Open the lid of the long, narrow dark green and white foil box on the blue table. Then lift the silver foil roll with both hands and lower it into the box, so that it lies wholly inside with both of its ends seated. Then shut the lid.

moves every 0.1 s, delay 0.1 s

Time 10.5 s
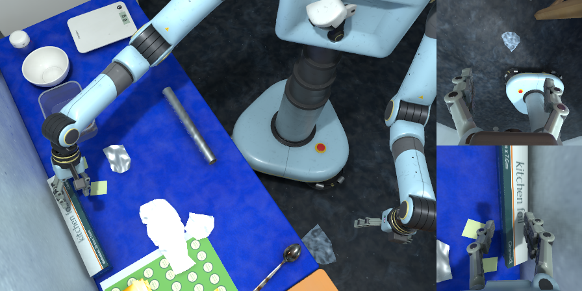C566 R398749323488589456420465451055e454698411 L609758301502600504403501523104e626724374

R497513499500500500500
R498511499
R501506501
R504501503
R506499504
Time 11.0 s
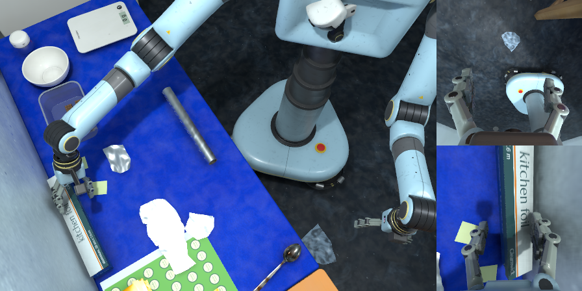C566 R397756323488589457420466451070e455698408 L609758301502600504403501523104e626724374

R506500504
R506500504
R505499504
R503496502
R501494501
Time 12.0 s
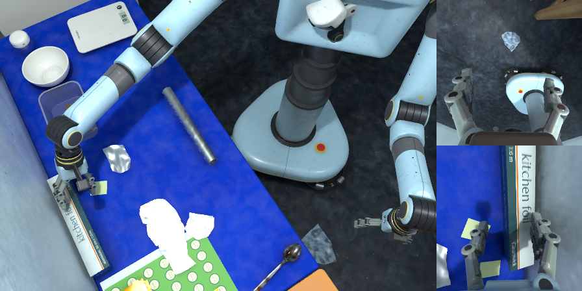C566 R398754325488589457420465451070e455699412 L609758301502600504403501523104e626724374

hold
hold
hold
R499503496497500505496
R497506492494500510500
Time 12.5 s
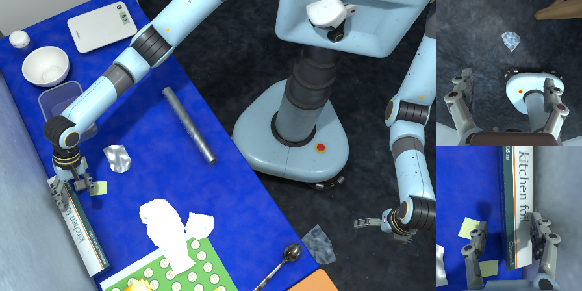C566 R397754324487589456420464451070e454698411 L609758301502600504403501523104e626724374

R498509493495500508500
R500509497
R502506501
R505503504
R507502505
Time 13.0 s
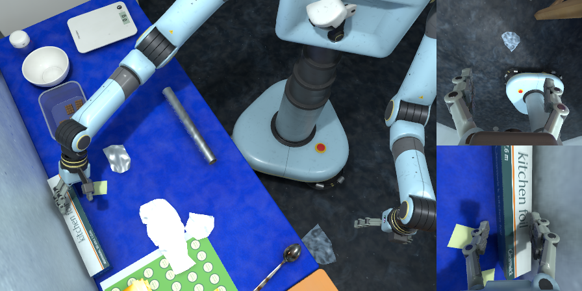C566 R397757322479585451424454454067e457702413 L609758301501600504403501523104e626724374

R508502505
R507502505
R506502505
R505502504
hold
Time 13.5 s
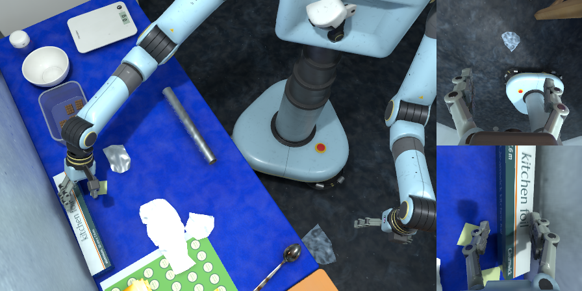C566 R400757324479584451424454454067e457704417 L609758301501600504403501523104e626724373

R501502501
hold
R501501501501500499503
R500498501
R499494500
R497492500502502496500
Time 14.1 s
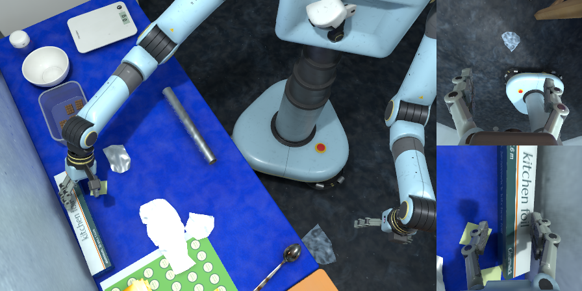C566 R400757325479585452424455453070e457704418 L609758301502600504403501523104e626724374

R496493500504504493500
R494497499504504493500
R495500498503503494500
R497504498
R498506497501501499500
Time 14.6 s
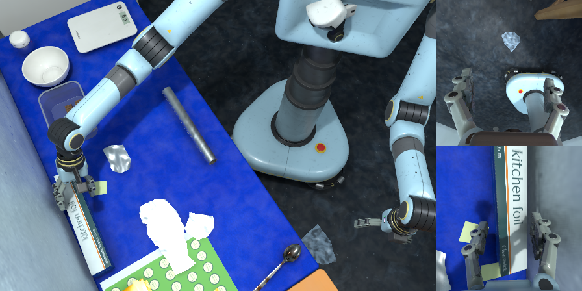C566 R398755324486589457417465456070e455700411 L609758301502600504403501523104e626724374

R499507497
R499506496
R500505498
hold
hold
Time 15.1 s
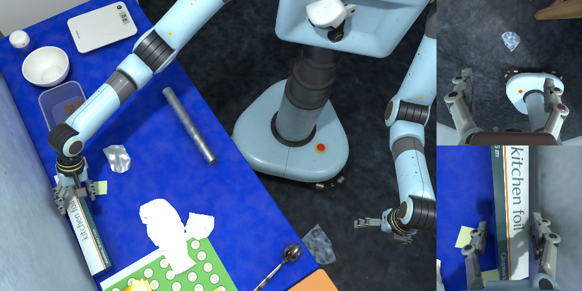C566 R397759322486590458417466456070e457699407 L609758301502600504403501523104e626724374

hold
R500499500
R500499500500500500478
hold
hold
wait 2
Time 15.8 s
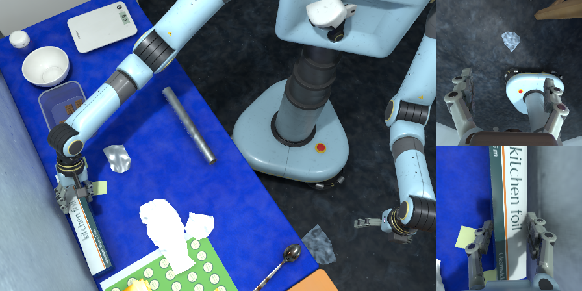C566 R397759322486589458417466456056e457699407 L609758301502600504403501523104e626724374

hold
hold
R500500501500499500490
hold
hold
R500500500
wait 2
R503490502
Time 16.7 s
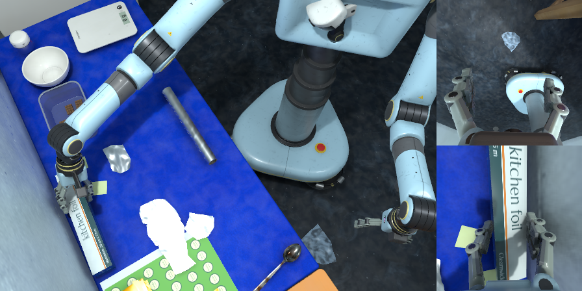C566 R397759322486589457417466455055e457698407 L609758301502600504403501523104e626724374

R507480504
R513472506
R519471508
R526476509500498499500
R533485509500495499500
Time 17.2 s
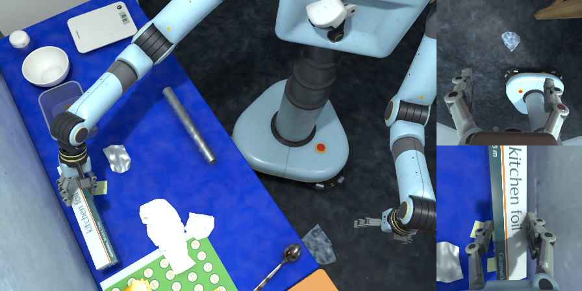C566 R404747325485589457418465455055e455701415 L609758301501600504403500523104e626724373

R538492508500494499500
R539496508500494499500
R539497509500494499500
R539497509500494499500
R539497508500494499500
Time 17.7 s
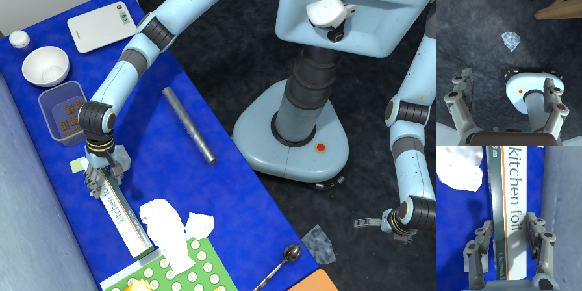C566 R423744330490589456422465447055e455705428 L609758301502600504403501523104e626724373

R540498508500494499500
R539498508500494499500
R538498508500494499500
R535498507500494499500
R529498506500495500500
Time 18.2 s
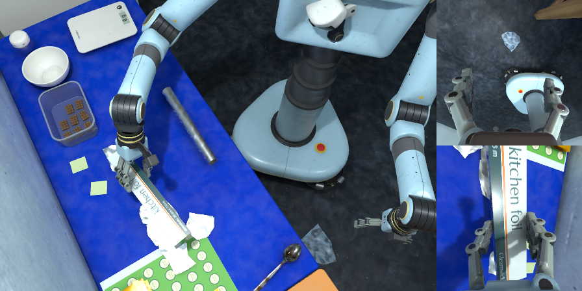C566 R444743334495589455428465439055e458709435 L609758301502600504403501523104e626724373

R517498503
R507499501
hold
R500499500500500499500
R500499500
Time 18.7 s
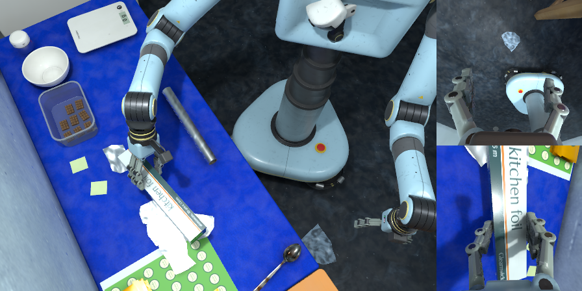C566 R450742335496589455430466437055e461711437 L609758301502600504403501523104e626724374

hold
hold
R500500500 L500498500
R500501500e503499500 L500495500e500496500
Re505496500 L500492500e500492500
Re507494501 L500489500e500488501
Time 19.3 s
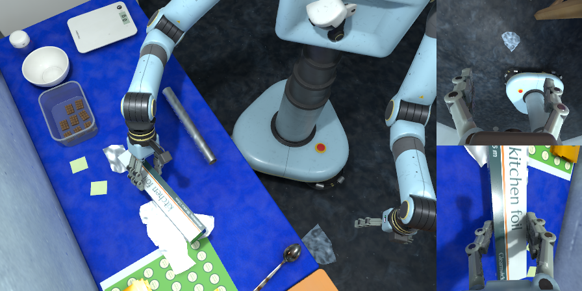C566 R450743335497589455430466437055e461711436 L609756301502600504403501523104e626723373

Re508493501 L500487501e500486501
Re509492501 L500485500e500484501
Re510490501 L500484500e500482501
Re511489501 L500481500e500480501
Re511487501 L500480501e500479501
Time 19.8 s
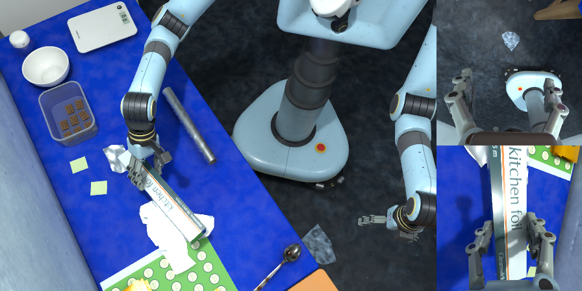C566 R450743335497589455430466437055e465707437 L609749301502600504403501523104e626715374

R501500501e511487500 L500479501e500478501
Re511486500 L500479500e500478501
Re510485499 L500478500e500478500
Re510485499 L500478500e500478501
Re510485499 L500479500e500478501
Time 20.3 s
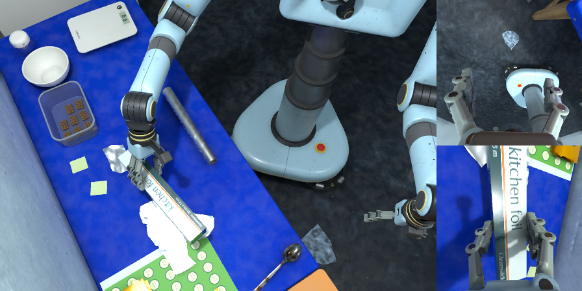C566 R450743335497589455430466437055e470699437 L609737301501600504403501523104e626704374

R500499500e509484498 L501480501e501478501
Re509484498 L501481501e501479501
Re508485498 L500483500e500481501
Re506487498 L500485500e500484501
Re505489499 L500487500e500487501
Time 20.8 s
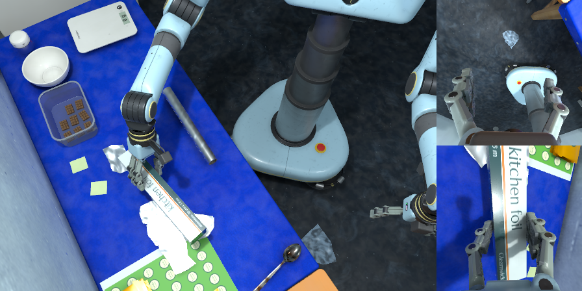C566 R450743335497589455430466437055e475691436 L609727301501600504403501523104e626692374

R500498500e504492499 L500490501e500490500
Re503494499 L500492501e500493500
Le500495500
hold
hold
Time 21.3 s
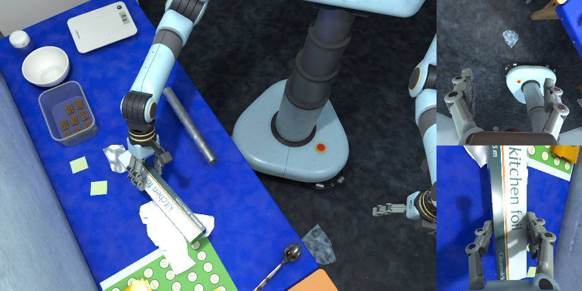C566 R450743335497589455430466437055e477687435 L609723301501600504403501523104e626687374

R502499501
R511499500500498500500
R522500499500496500500
R530501498500496500500
R536502498500495500500
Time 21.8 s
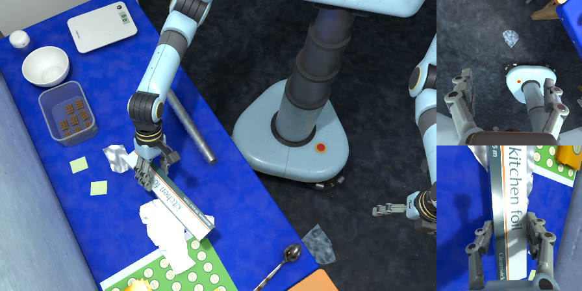C566 R456743334498589455433466434055e480688435 L609723302502600504403501523104e626687374

R539502498500494500500 L500499500
R541501497500494500500
R542501497500494499500
R543502497500494499500
R542502497500494500500
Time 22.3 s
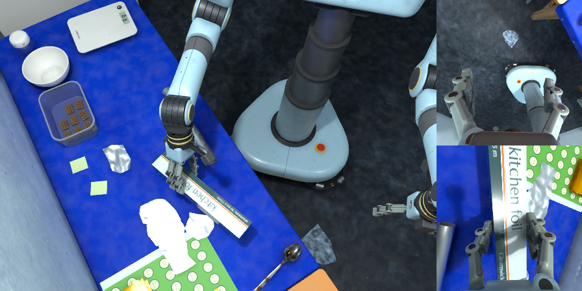C566 R478744333503589455440466428055e494694435 L609723301502600504403501523104e626687374

R542502497500494500500
R542502497500494499500
R541503497500494499500
R538503497500494500500
R534505498500495500500
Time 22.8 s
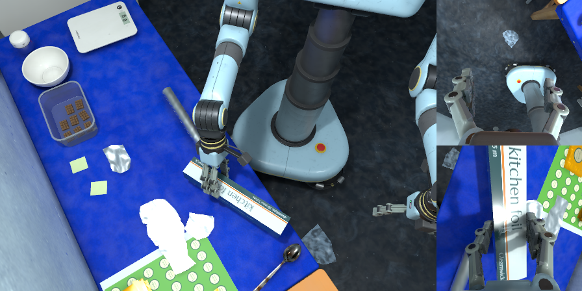C566 R500746331508590456448466421055e512697433 L609723301502600504403501523104e626687374

R527511499500496500500
R520518499
R511521499500499499500
R504520500
R500515501
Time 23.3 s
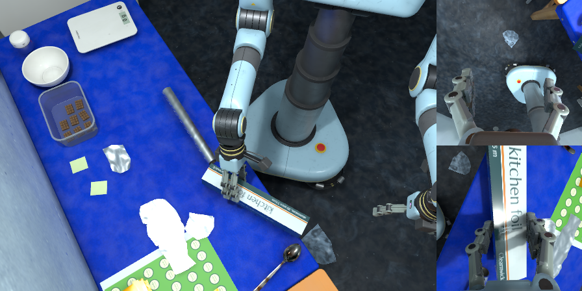C566 R511754330511590457452467419055e523697432 L609723301502600504403501523104e626687374

R499511501
hold
R500502500
hold
hold
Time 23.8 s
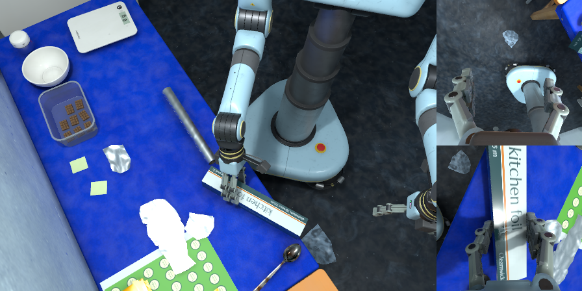C566 R511758330511590457452467419055e522697431 L609723301501600504403501523104e626687374

R500499501500500501510
hold
hold
hold
R500499500499500499500
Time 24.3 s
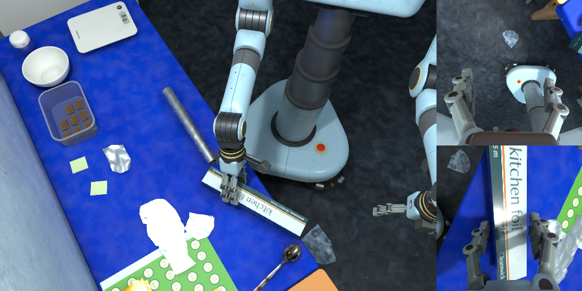C566 R511758331510590457452466419065e523697432 L609723301502600504403501523104e626687374

R499498502493498497500
R498498504487495495500
R498497506485494494500 L500499501
R498496505484495495500
R500497504484497500500
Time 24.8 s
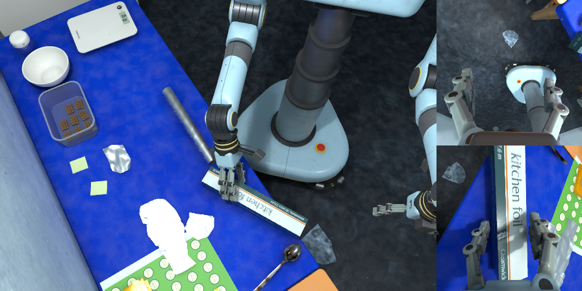C566 R510757332519580443455456423066e518698439 L609723302501600504403501523104e626687374

R502497505485499506500
R503497505485500508500
R503497504485500509500
R502497504485500509500
R503497504484500509500
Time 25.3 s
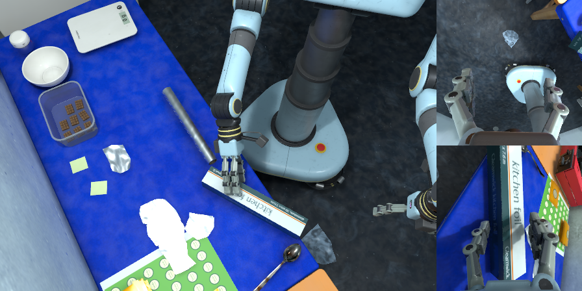C566 R511756334512563423463431438066e521697451 L609723302501600504403501523104e626687374

R503497504484500508500
R503496504485500508500
R502497504487500508500
R502497504488500507500
R501498503490500506500
